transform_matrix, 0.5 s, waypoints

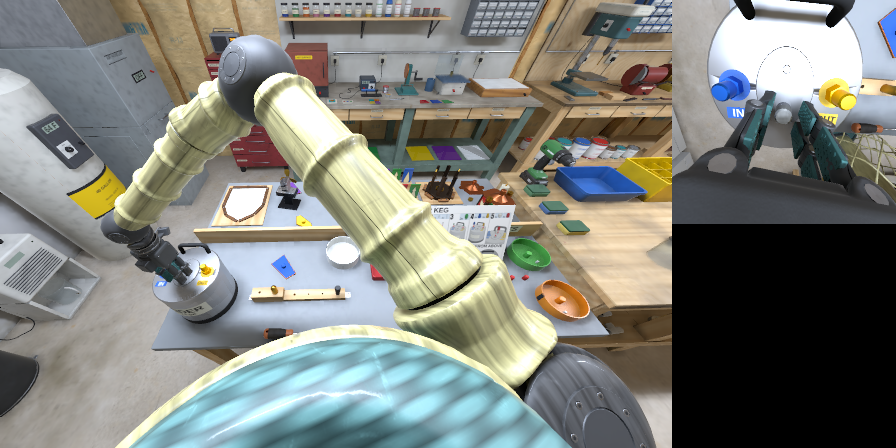R 629 321 230, 1 0 -100, -51 -86 0, 33. Base. Head -20 48. Camera 125 -27 860, 63 -23 -74, -34 -94 0
matrix: 0.859 -0.512 0.006 0.629 -0.512 -0.859 0.000 0.321 0.005 -0.003 -1.000 0.230; gripper: 0.033
base: 0.000 0.000 0.000
head: -0.348 0.839

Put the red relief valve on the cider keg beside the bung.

matrix: 0.883 -0.470 0.007 0.608 -0.470 -0.883 0.004 0.252 0.004 -0.006 -1.000 0.272; gripper: 0.042
head: -0.346 0.838
